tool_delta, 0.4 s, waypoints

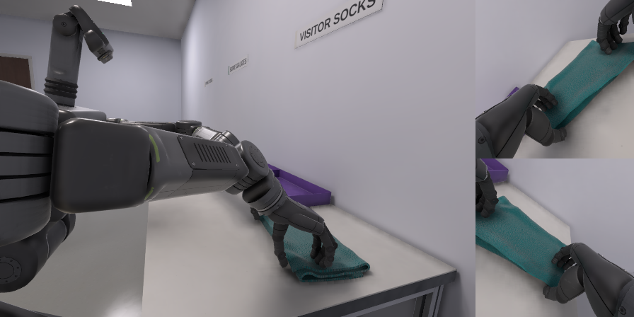R 131 264 410, 12 99 2, 98 -12 16, 50, tips 15 14 125, 21 79 125, 4 79 125, -13 80 121, -28 81 110. L 97 265 608, 12 99 0, -99 12 1, 50, tips 15 -14 124, 21 -79 125, 4 -79 125, -13 -80 122, -28 -82 109. Base. Camera 1109, 1 18 98, 100 -4 0

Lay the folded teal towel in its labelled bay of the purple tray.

R500500507500500500498t500502500i500498500m500498500r500499500l500500500 L499500506500500500498t500498500i500502500m500501500r500501500l500500500 B499500500
